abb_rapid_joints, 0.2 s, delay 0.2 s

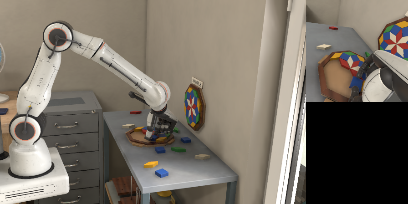R joints 16 15 112 34 60 -97, 578 11 24, -15 19 -97, 80 60 0, 16, tips 24 39 154, 25 90 157, 9 64 89, -14 61 80, -31 59 73. Torso joints 413. Base. Camera -21 -1311 618, 39 87 -28, 92 -40 3
MoveAbsJ [16.4,14.7,111.8,33.9,60.0,-96.8], vmax, fine, tool0;
g_MoveTo 15.9;
Set_thumb [24.3,39.4,154.5];
Set_index [24.9,89.5,156.9];
Set_middle [9.3,63.6,89.3];
Set_ring [-14.2,60.9,79.8];
Set_little [-31.0,59.0,72.7];
Set_torso [412.9];
Set_base [0.0,0.0,0.0];

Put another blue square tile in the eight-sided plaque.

MoveAbsJ [16.4,15.6,110.8,33.9,60.0,-96.8], vmax, fine, tool0;
g_MoveTo 15.0;
Set_index [24.9,89.6,156.9];
Set_middle [9.3,63.1,89.6];
Set_ring [-14.4,61.3,79.4];
Set_little [-30.3,58.8,73.3];
Set_base [0.0,-0.1,0.0];
